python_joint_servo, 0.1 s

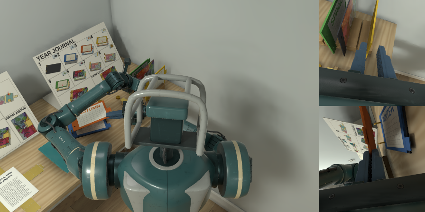R joints 51 2 -60 82 -86 37 41, 447 236 74, 1 99 -16, 4 -16 -99, 3. L joints 75 43 -61 107 -120 61 28, 582 96 153, 67 -46 -58, -57 -83 0, 20. Torso joints 249. Base. Camera -556 30 1071, 73 -1 -68, -1 -100 0
right.servo_j([0.896, 0.037, -1.053, 1.429, -1.493, 0.637, 0.714])
right.gripper.move(0.003)
left.servo_j([1.303, 0.745, -1.069, 1.860, -2.091, 1.061, 0.481])
left.gripper.move(0.020)
torso.move(0.249)
base.move(0.000, 0.000, 0.000)

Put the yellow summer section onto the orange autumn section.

right.servo_j([0.895, 0.030, -1.053, 1.422, -1.491, 0.635, 0.707])
right.gripper.move(0.000)
left.servo_j([1.300, 0.736, -1.072, 1.849, -2.098, 1.056, 0.479])
